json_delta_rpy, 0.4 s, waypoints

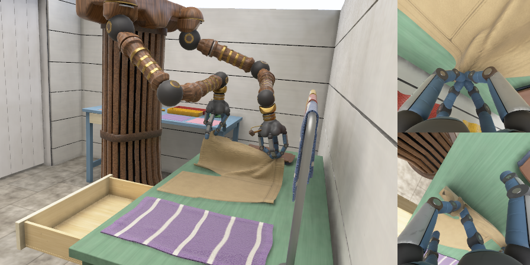R 400 159 980, 1 0 -100, 97 25 1, 1, tips 0 -23 178, 115 0 177, 0 -2 178, -116 0 177. L 740 198 929, 23 15 -96, -91 -31 -27, 4, tips 0 14 175, 8 2 172, 0 -9 173, -11 0 174. Base. Camera 1386 -1158 1343, -63 75 -22, 75 65 7

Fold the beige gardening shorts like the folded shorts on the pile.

{"right": {"position": {"x": 12.3, "y": -43.2, "z": 17.5}, "rotation": {"roll": -0.2, "pitch": 0.6, "yaw": -2.6}, "thumb": {"thumb_x": 0.0, "thumb_y": 22.4, "thumb_z": -13.3}, "index": {"index_x": 0.7, "index_y": 0.0, "index_z": 0.3}, "middle": {"middle_x": -0.1, "middle_y": -34.7, "middle_z": -27.3}, "ring": {"ring_x": 0.4, "ring_y": 0.0, "ring_z": 0.2}}, "left": {"position": {"x": 7.4, "y": -24.8, "z": 8.3}, "rotation": {"roll": 1.5, "pitch": -2.7, "yaw": -0.5}, "grip": 0.00, "thumb": {"thumb_x": 0.0, "thumb_y": -15.9, "thumb_z": -10.4}, "index": {"index_x": -19.9, "index_y": -1.7, "index_z": -14.3}, "middle": {"middle_x": -0.1, "middle_y": 21.4, "middle_z": -15.3}, "ring": {"ring_x": 23.9, "ring_y": 0.7, "ring_z": -17.3}}}
